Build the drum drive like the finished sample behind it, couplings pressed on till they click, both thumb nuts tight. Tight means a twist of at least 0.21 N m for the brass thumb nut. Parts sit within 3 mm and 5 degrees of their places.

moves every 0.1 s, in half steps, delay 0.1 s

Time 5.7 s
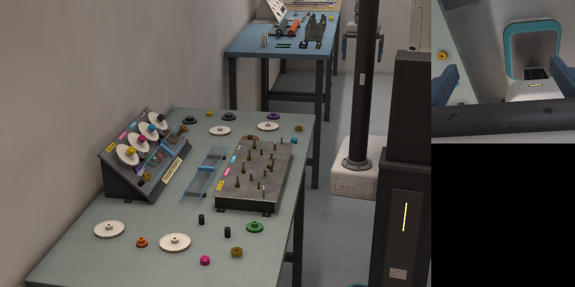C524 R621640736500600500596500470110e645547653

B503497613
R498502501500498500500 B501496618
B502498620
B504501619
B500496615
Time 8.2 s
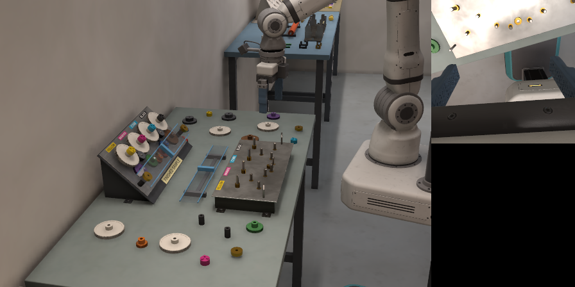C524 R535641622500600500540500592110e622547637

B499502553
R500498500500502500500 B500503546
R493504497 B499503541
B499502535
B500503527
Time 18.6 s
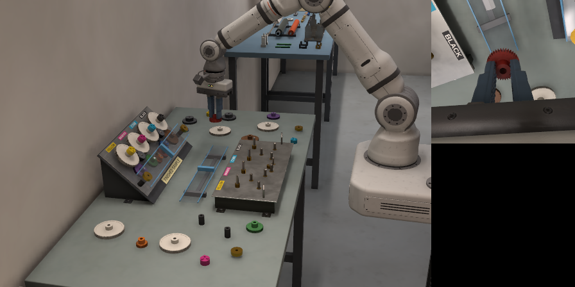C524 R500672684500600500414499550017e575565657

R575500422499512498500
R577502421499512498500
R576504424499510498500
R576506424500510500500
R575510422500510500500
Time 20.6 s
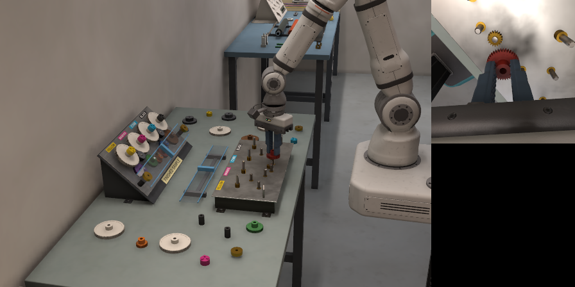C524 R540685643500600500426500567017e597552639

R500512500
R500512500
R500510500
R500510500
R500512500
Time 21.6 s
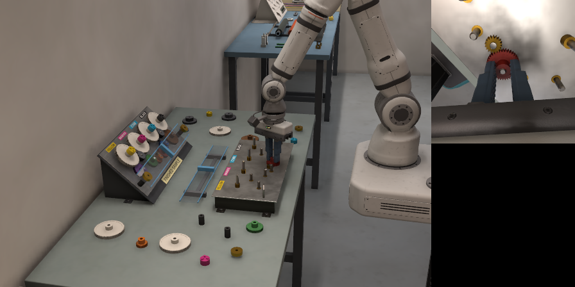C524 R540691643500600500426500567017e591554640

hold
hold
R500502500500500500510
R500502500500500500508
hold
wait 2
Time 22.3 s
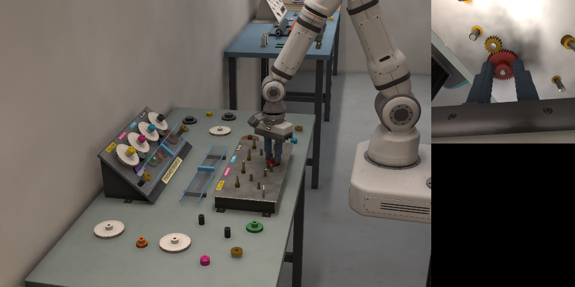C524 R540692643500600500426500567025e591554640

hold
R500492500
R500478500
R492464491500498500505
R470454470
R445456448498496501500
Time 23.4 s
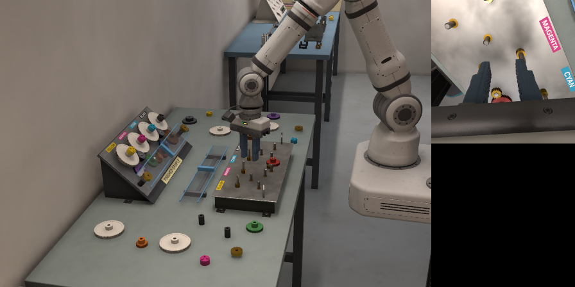C524 R515680618498600497422500562030e586557631

R417500421496492505500
R416500420495494503500
R416500420495494503500
R419500420495492503500
R419500420493492505500
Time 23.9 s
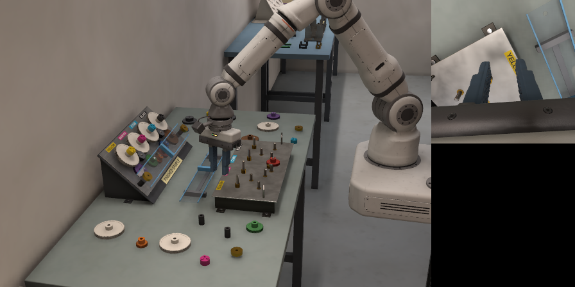C524 R495680599496600493418500558030e571567622

R417500421493494505500
R417502421495494503500
R417504421495492503500
R417506421496492505500
R417508421496494505500
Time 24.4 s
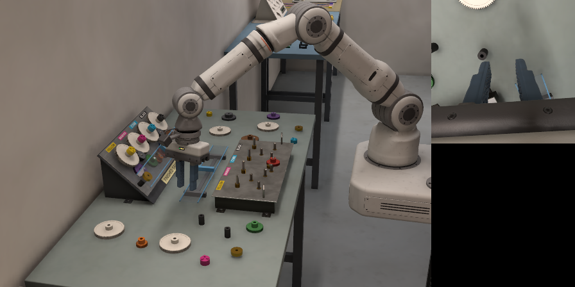C524 R473681578494599489415500552030e557582612

R419512420495494503500
R419518420495494503500
R422526425495494503500
R429536435495496503500
R442544447495496503500
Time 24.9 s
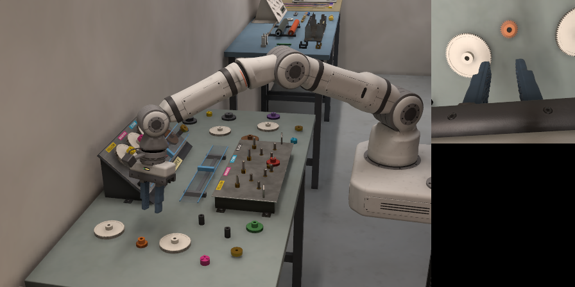C524 R453687557492599485412500548030e542612601

R466542468495496503500
R484532484497496502500
R494514495
hold
R498500501
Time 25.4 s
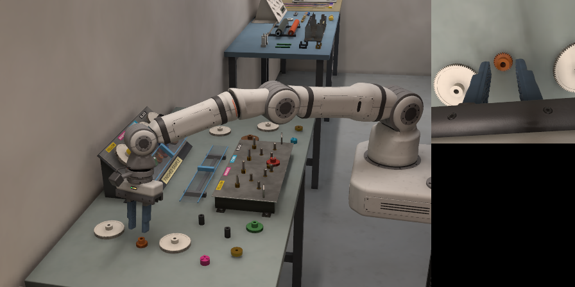C524 R448694552492598483411500545030e539627599

hold
hold
R500502500
R503508501
R506516501
R504530502
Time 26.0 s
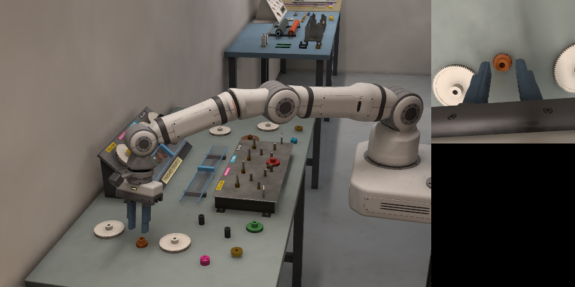C524 R449695553492598483411500545030e539626599

R501538502
R501536502
R500524500
R502512499
hold
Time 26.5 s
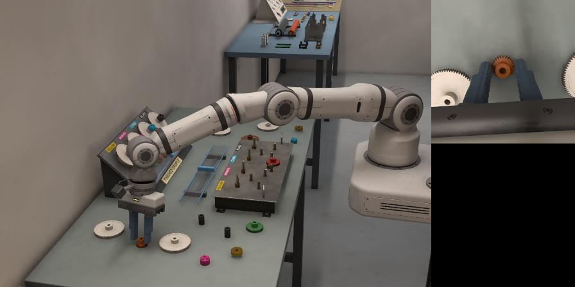C524 R449703553492598483411500545030e538628599

R500498500
R500498500498500501471
hold
hold
hold
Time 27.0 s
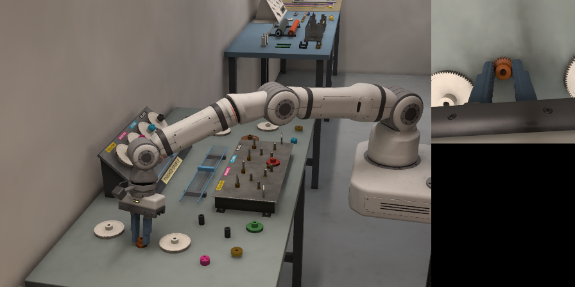C524 R449703553491598482411500545018e538627599

hold
hold
R501484502
R502468503500498500500
R512442511500494500500
R526426521500494500500
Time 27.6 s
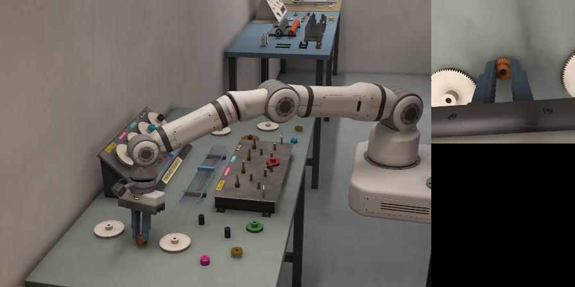C524 R449699553491598482410500544017e539622600

R546420539500494500500
R562432552502492499500
R573450561502490499500
R579464565502490499500
R582474570500490500500
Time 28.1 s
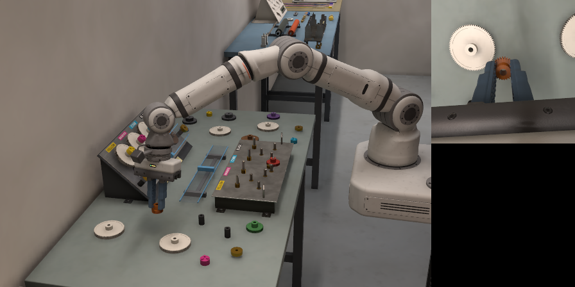C524 R464682566492598482407500538017e552590609

R585480570500490500500
R585488570501490497500
R585492570501490497500
R585496570501490497500
R585496570502490499500
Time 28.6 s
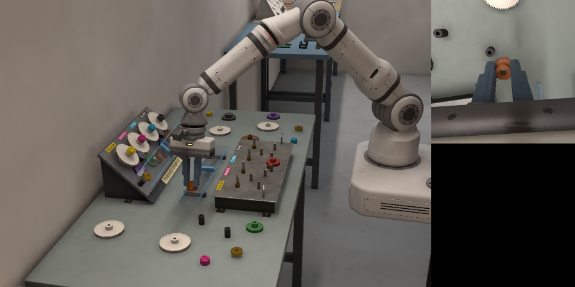C524 R488678586494598480404500528017e567570619

R583498572502490499500
R582500570500490500500
R583502572500490500500
R585502570502490499500
R584502569502490499500
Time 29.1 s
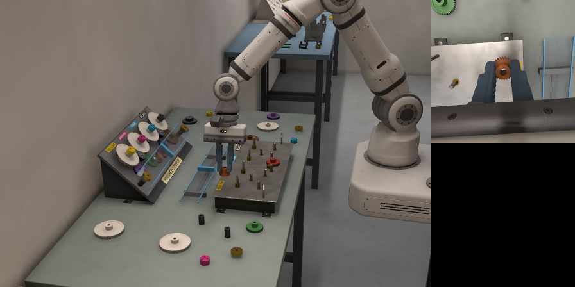C524 R508678604495598480402499520017e582559629

R582504570502490499500
R583506572501490497500
R582508570499492498500
R577514566500492500500
R570518559502492499500
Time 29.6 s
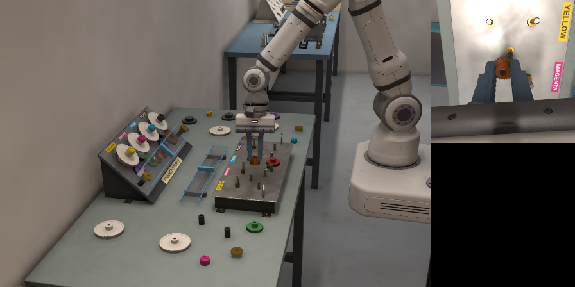C524 R531680624497598480401500511017e595553637

R547522540502494499500
R524524520502496499500
R507516507
R501506502500498500500
hold
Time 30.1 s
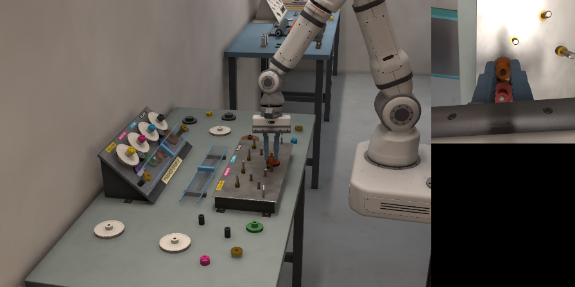C524 R538684630499598480400500507017e596553639

hold
R500500500
hold
R500504500
R500508500
R500510500
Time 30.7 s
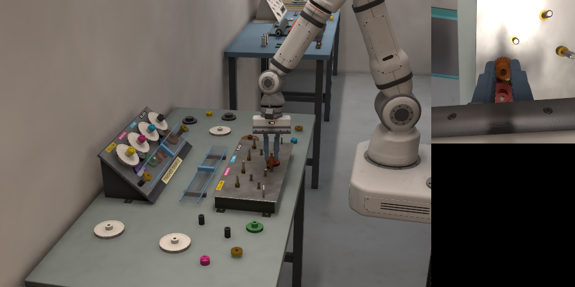C524 R538685630499598480400500507017e595553639

R500512500
R500512500
R500512500
R500510500
R500512500
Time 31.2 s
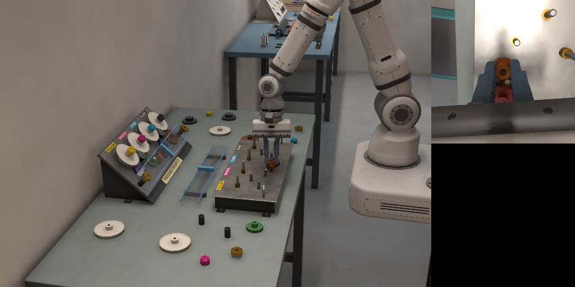C524 R538688630499598480400500507017e592554639

R500512500
R500512500
R500510500
R500508500
hold
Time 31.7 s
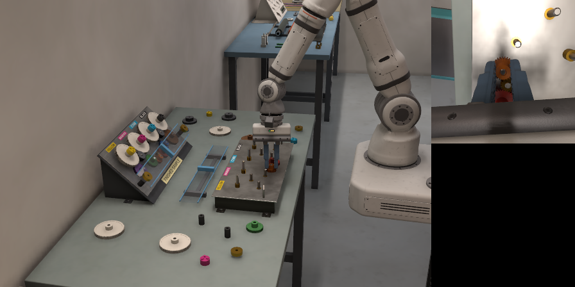C524 R538691630499598480400500507017e589555639

hold
R500500500500500500510
R500500500500500500509
hold
hold
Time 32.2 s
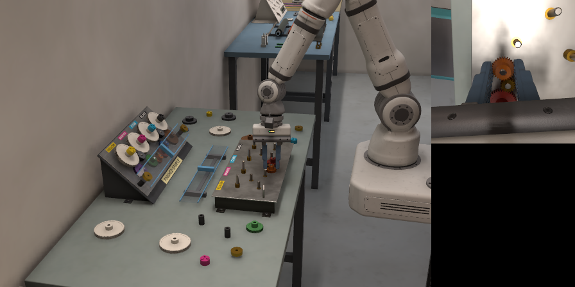C524 R538691630499598480400500507026e589555639

hold
R501492502
R501484502
R498470489502506499500
R492458474503516501504
R486458454504524499500
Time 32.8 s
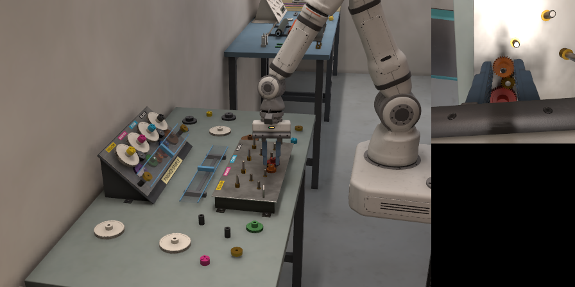C524 R537686628498598481401500512026e595553638

R481468433504530499500
R476480419506534498500
R476488415505536497500
R478492415505536497500
R477496417505536497500
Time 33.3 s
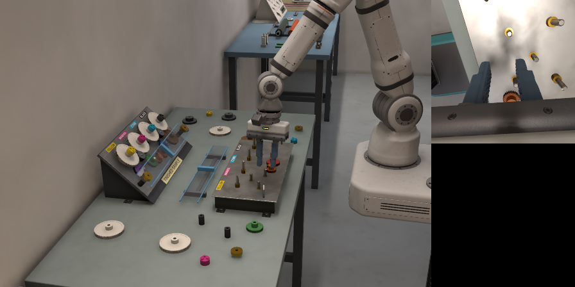C524 R531680605494599489410500544030e596553629

R476498415505538497500
R476500415505540497500
R477502414505540497500
R478508415505538497500
R478522418504538495500
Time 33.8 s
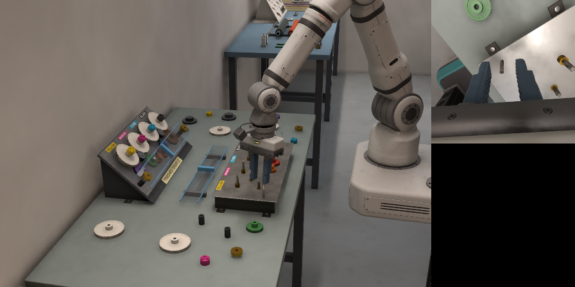C524 R526681585495600496429499570030e589557617

R478536423502538496500
R484548438502536496500
R491554458502534496500
R494550477501532494500
R498536489501530494500
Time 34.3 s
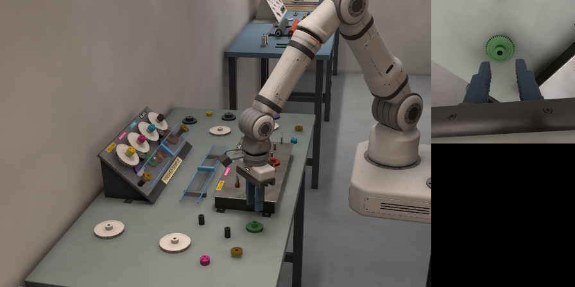C524 R522693570499600500455500589030e578567605

R501518497501522497500
R501506502
hold
hold
R500500500
R502506499
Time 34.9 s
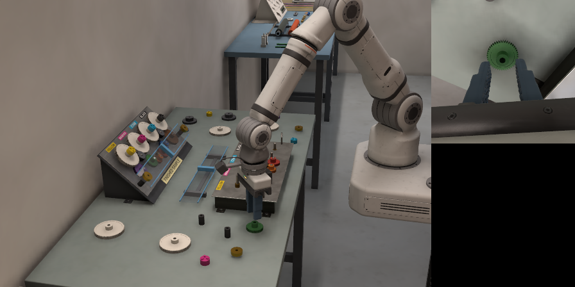C524 R522695570500600500463500593030e576568604

R502514499
R502526499
R500534500
R500530500
R500522500
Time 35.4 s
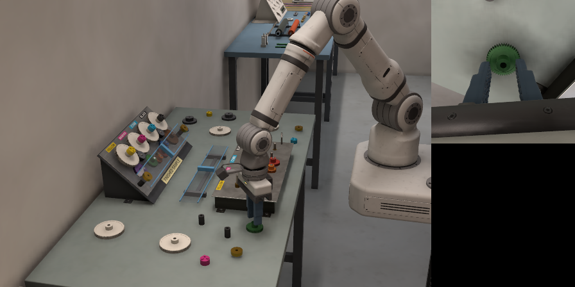C524 R522701570500600500463500593030e573571602

hold
hold
R500498500500500500471
hold
R500500500
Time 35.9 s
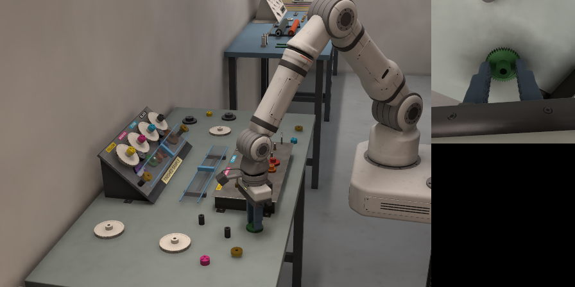C524 R522703570500600500463500593022e573572601

hold
hold
hold
R501486502
R501468502500502500500
R501438509500504500500
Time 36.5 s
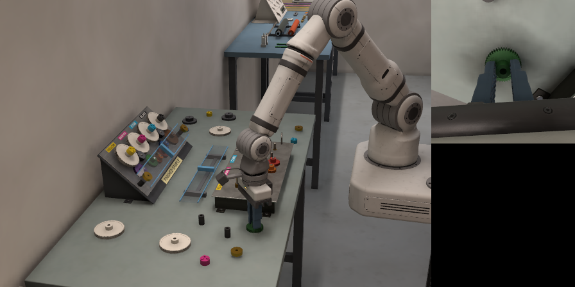C524 R522701570500600500463500593017e574570603

R504416519500504500500
R510408539500504500500
R514414559500506500500
R515434579500506500500
R520456596502506499500
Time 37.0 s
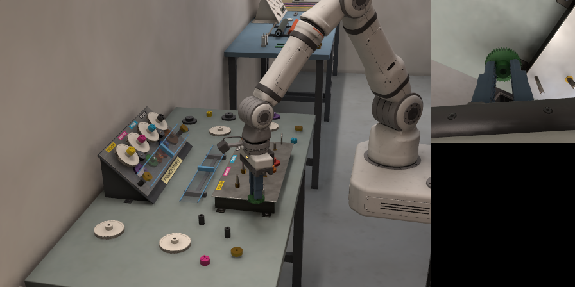C524 R524680580499600500468500595017e587558615

R521476605502506499500
R522490606502506499500
R523502608502506499500
R522510606500506500500
R520522600500506500500
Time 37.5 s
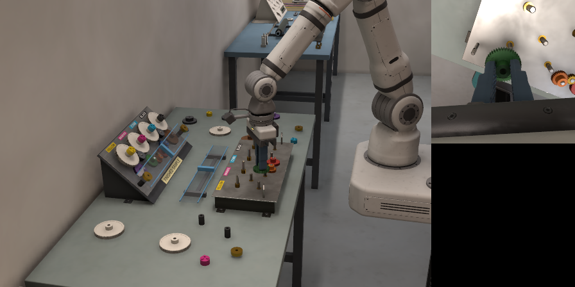C524 R530676608500600500473500596017e595553628

R517532588
R510536556503504501500
R505532525
R502520506
hold
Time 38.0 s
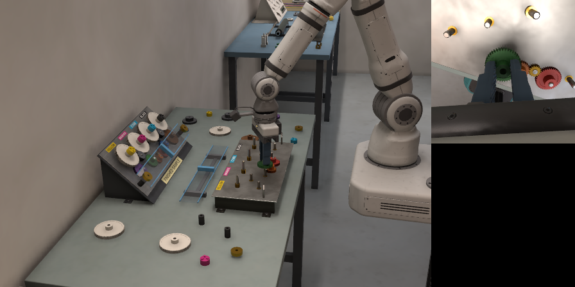C524 R533684624500600500476500597017e592554632

hold
hold
hold
R499504498
R501508497
R502510499
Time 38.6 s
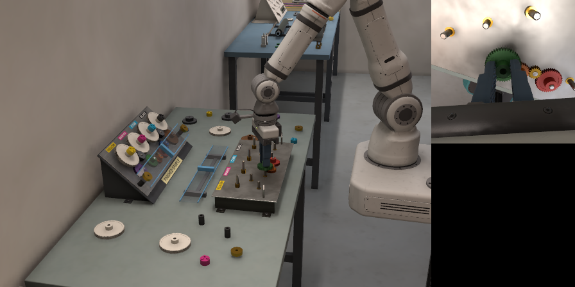C524 R533685624500600500476500597017e592554631

R500510500
R500510500
R500512500
R500512500
R500512500
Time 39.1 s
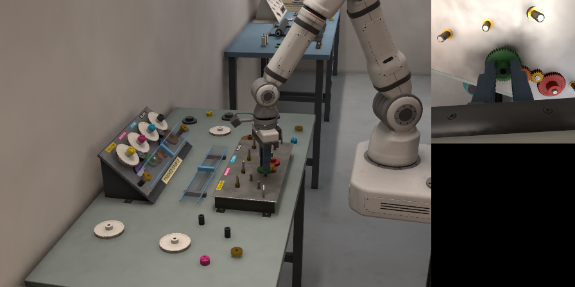C524 R533688623500600500476500597017e589555631

R500512500
R500512500
R500510500
R500508500
hold
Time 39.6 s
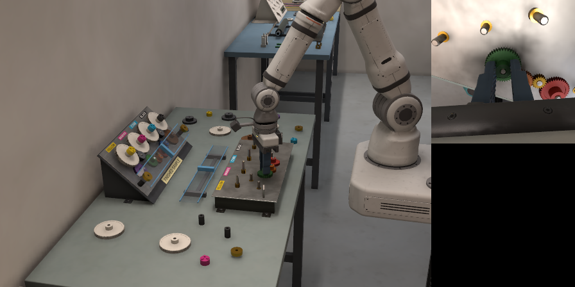C524 R533691624500600500476500597017e587556631

R500502500
hold
hold
R500500500500500500510
R500500500500500500508
hold
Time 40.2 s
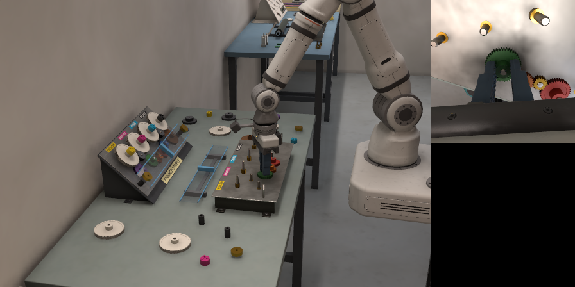C524 R533691624500600500476500597021e586556631

hold
R500496500
R500482500
R497466509500502500519
R484454537499504503500
